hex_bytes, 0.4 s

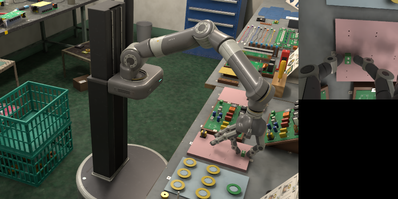R 415 841 1088, -4 100 2, -91 -4 41, 22, tips 0 -24 176, 30 125 157, 0 22 178, -30 124 157. Base. Camera 881, 2 49 87, 100 -3 0

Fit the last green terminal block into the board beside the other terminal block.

800800800800800800EC78008438008008008008007BD801800800800800800800
